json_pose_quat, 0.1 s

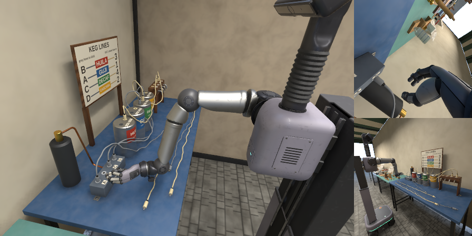R 623 12 139, 97 -19 -12, 20 98 7, 25, tips 13 21 104, 20 58 105, 5 58 105, -8 33 56. Base. Camera 285 535 726, 14 -86 -48, -98 -19 5
{"arm": {"position": [0.623, 0.012, 0.139], "rotation": [0.663, 0.100, 0.741, -0.040], "gripper": 0.025, "thumb": [0.013, 0.021, 0.104], "index": [0.020, 0.058, 0.105], "middle": [0.005, 0.058, 0.105], "ring": [-0.008, 0.033, 0.056]}, "base": [0.000, 0.000, 0.000]}

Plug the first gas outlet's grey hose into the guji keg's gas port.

{"arm": {"position": [0.617, 0.010, 0.144], "rotation": [0.642, 0.117, 0.757, -0.038], "gripper": 0.022, "thumb": [0.013, 0.025, 0.104], "index": [0.020, 0.057, 0.105], "middle": [0.005, 0.055, 0.105], "ring": [-0.008, 0.034, 0.055]}}
